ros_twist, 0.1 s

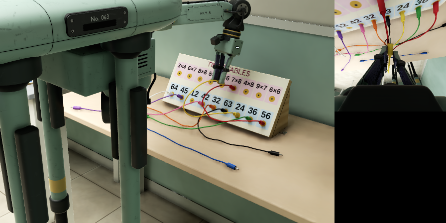R 745 39 200, -25 5 -97, -24 -97 1, 13. Base. Camera -395 -631 636, 72 57 -40, 63 -77 3

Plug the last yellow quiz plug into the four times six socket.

twist: {linear: {x: 0.144, y: 0.126, z: -0.053}, angular: {x: 0.02, y: 0.25, z: 0.68}}
gripper: {position: 0.000}
cmd_vel: {linear: {x: 0.000, y: 0.000}, angular: {z: 0.00}}
